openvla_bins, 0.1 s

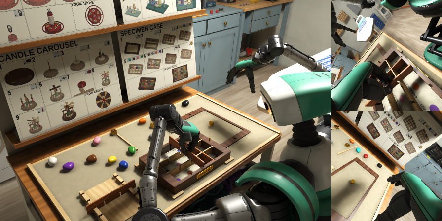R 311 -103 1226, -2 86 51, -72 -37 59, 96, tips 15 -12 123, 21 106 124, 4 106 125, -13 107 122, -28 104 102. L 72 137 1033, -7 79 61, -82 30 -48, 0, tips 15 -40 125, 25 -55 125, 7 -53 125, -10 -43 56, -22 -42 51. Base. Camera 709, 1 -86 -50

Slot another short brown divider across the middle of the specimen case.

128 128 128 128 128 128 255 128 128 128 128 128 128 128 128 128 128 128 128 128 128 128 128 129 129 126 130 125 1 128 128 128 128 128 128 128 128 128 128 128 128 128 128 128 128 128 128
